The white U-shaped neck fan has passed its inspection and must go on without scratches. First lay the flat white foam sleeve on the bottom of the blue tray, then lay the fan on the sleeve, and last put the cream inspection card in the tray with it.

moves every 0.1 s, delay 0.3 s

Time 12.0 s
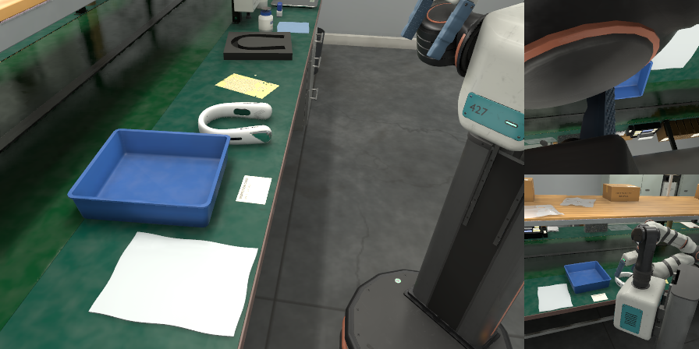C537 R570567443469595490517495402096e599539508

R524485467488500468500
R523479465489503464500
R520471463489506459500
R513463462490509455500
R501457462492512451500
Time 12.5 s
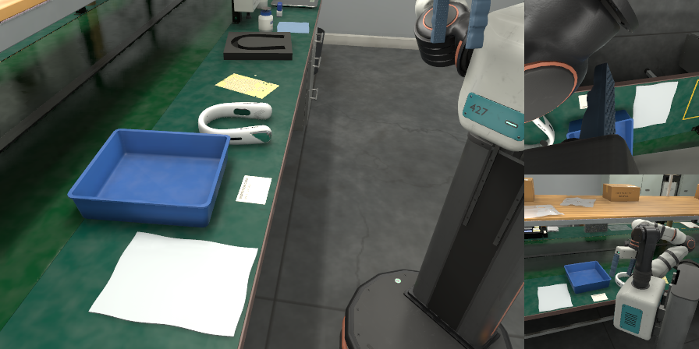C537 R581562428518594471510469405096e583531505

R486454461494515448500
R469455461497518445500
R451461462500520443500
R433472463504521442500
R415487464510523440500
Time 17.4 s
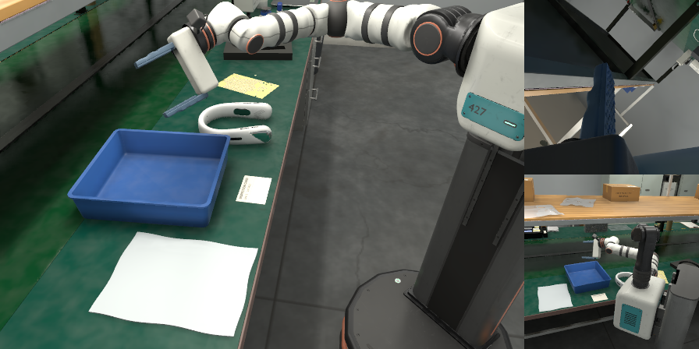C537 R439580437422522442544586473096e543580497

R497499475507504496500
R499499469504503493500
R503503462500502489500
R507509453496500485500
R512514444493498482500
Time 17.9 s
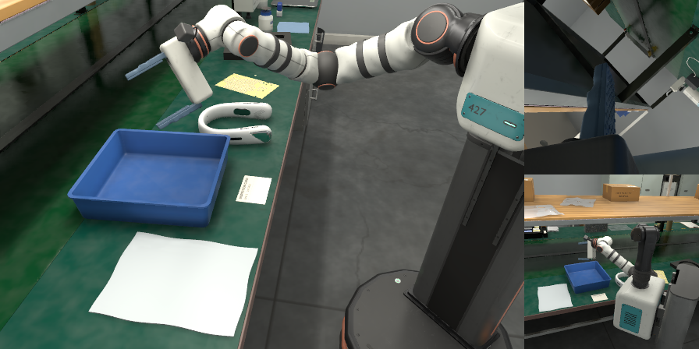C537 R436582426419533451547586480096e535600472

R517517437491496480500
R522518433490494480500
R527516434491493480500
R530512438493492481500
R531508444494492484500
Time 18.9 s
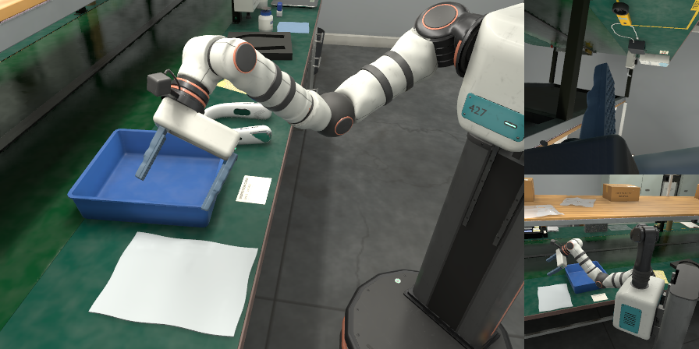C537 R458594366461560430591535480096e535596423

R505499495500499499500
hold
hold
hold
R506521503501500499500
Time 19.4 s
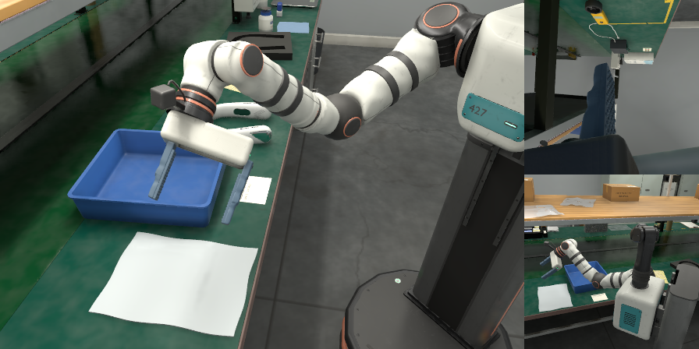C537 R463594359468562428594529483096e536595419

R511542505503500499500
R512550507504500499500
R512549507504500499500
R513549507504501499500
R513549508504501500500
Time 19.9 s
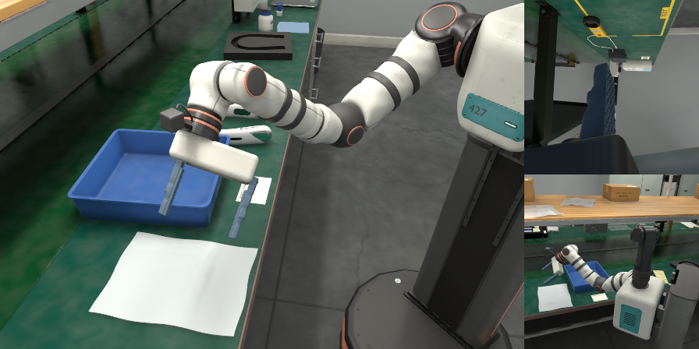C537 R466609361469565430595529484096e540603422

R513548508503501500500
R513548508503501500500
R513546508503502500500
R512542507503501500500
R508534504
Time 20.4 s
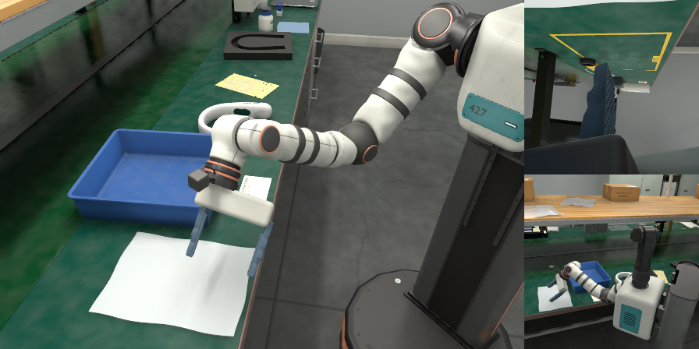C537 R473639366468569436594529484096e550616427

R503526501
R501519500
R501514500
R501511500
R502509500
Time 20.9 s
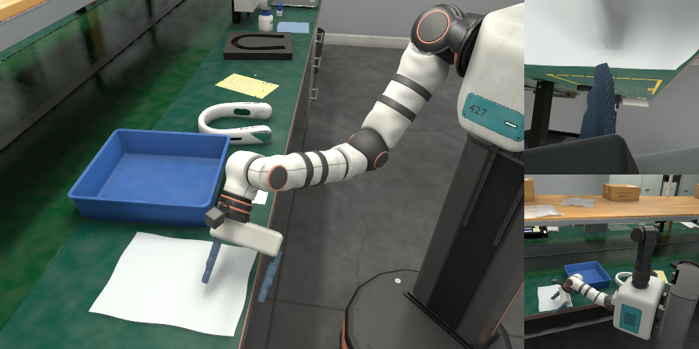C537 R475654367467571437594529484096e555621429

R502508500
hold
hold
R502505500
R502502500
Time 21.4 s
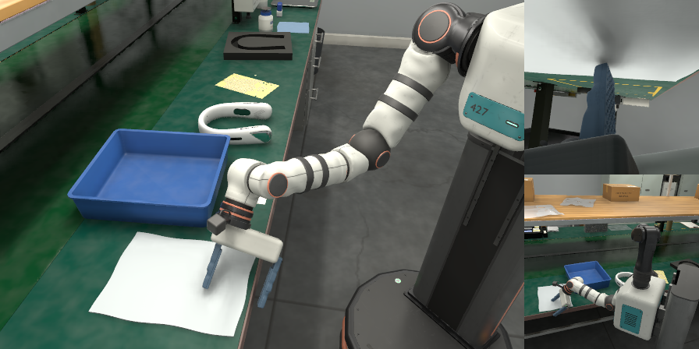C537 R475656368466569436594531484096e555621429

R506501501500500499500
R510501502498499500500
R512501503498499500500
R512501503498499500500
R512501502497499500500
R512501502497498500500
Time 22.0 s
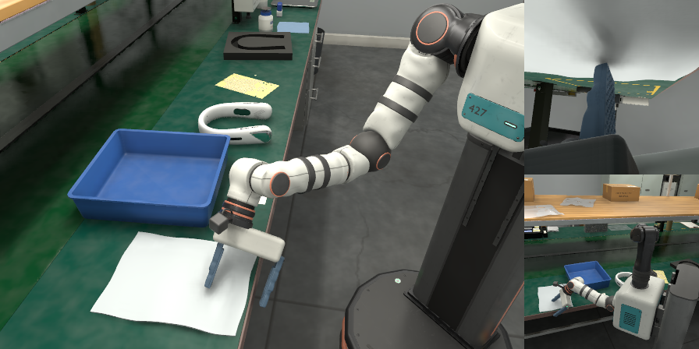C537 R477656368466568435594531484096e558623431

R512501503497498500500
R512501503497499501500
R511501502497499501500
R511501502497498500500
R512501503497498500500
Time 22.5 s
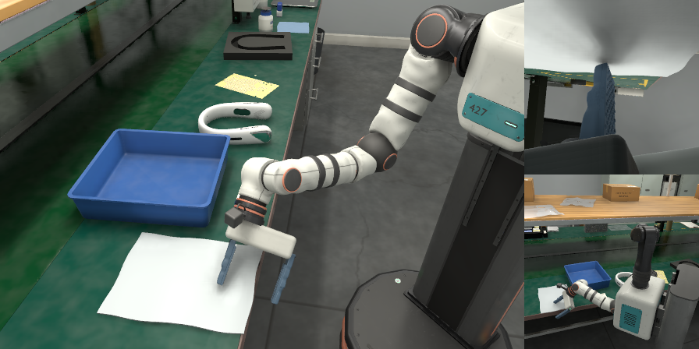C537 R483656370466563430593532483096e564627436

R512501503498498501500
R511501502498499501500
R511501502497499500500
R512501503497498500500
R512501503497498500500
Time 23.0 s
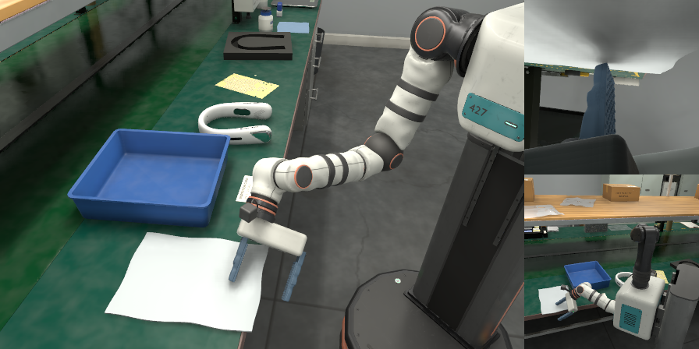C537 R488656371466557425593533484096e569629440

R512501502497498500500
R512501502498498501500
R511501503498499501500
R511500503497499501500
R509496506499498505500
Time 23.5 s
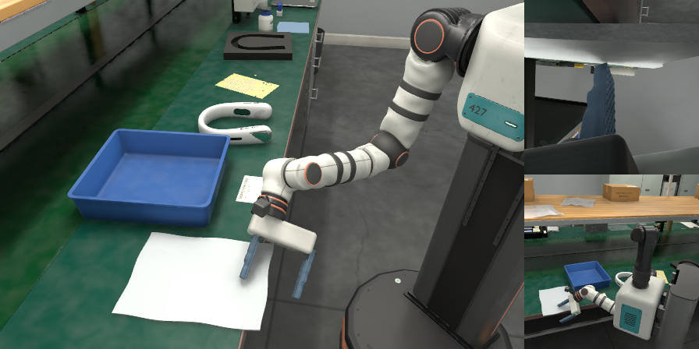C537 R493656373467552421593534484096e573631445

R507492509502499511495
R506493510503499515500
R507497511502499518489
R507499512502500519500
R507500513503500518490
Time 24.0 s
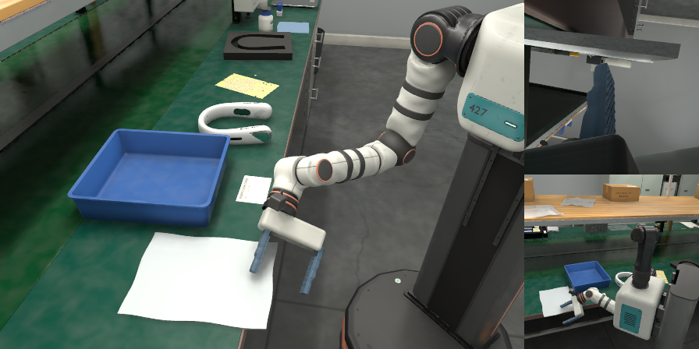C537 R497654376462547420588545485091e580632450

R507501513503499518500
R506502512502499518486
R506502512502500519500
R507503513502500519483
R507503513503500518500
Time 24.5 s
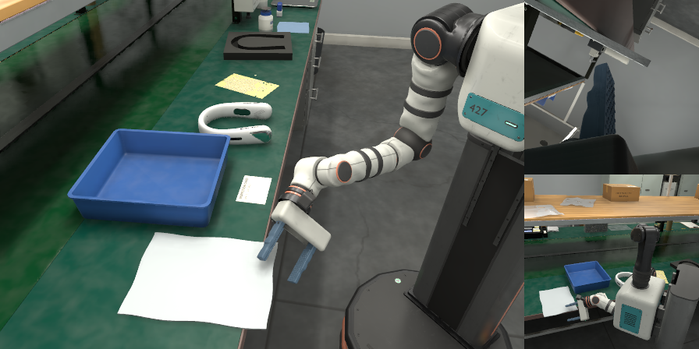C537 R501654383449535422567573489068e591632457

R506503512503500517500
R504502507502500511500
hold
hold
R500500499
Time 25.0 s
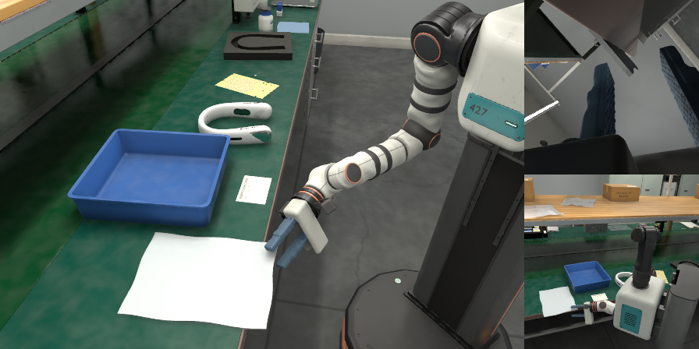C537 R504655391439520423538592493042e596630465

R500500499500499500490
R499503500500497500500
R497505501500495500500
hold
R500501500
